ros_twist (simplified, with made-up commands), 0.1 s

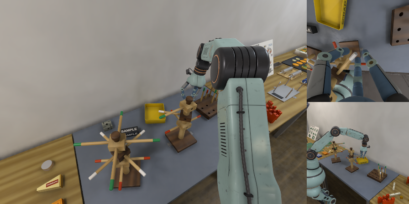R 483 -303 209, -3 18 -98, -62 -78 -13, 30, tips 0 -32 147, 14 13 156, -15 8 156. Base. Head -29 42. Camera 46 170 730, 65 -35 -67, -48 -88 0

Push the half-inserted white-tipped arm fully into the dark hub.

twist: {linear: {x: 0.035, y: -0.042, z: -0.004}, angular: {x: 0.00, y: 0.00, z: 0.00}}
gripper: {position: 0.030}
thumb: {thumb_x: 0.000, thumb_y: 0.000, thumb_z: 0.000}
index: {index_x: 0.000, index_y: 0.000, index_z: 0.000}
middle: {middle_x: 0.000, middle_y: 0.000, middle_z: 0.000}
cmd_vel: {linear: {x: 0.000, y: 0.000}, angular: {z: 0.00}}
head: {pan: 0.00, tilt: 0.00}
